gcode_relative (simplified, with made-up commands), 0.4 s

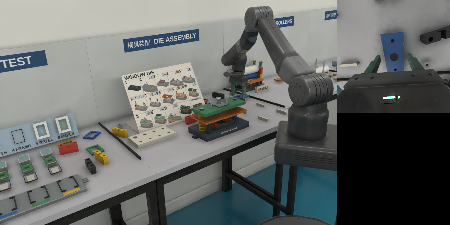R 421 -523 35, 0 0 -100, 81 -59 0, 77. Base. Camera 127 1200 600, 38 -86 -35, -92 -38 -7

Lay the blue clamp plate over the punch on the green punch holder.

G91 G1 X0.3 Y-0.3 Z-5.4 A0.2 B0.1 C0.3 S36.7
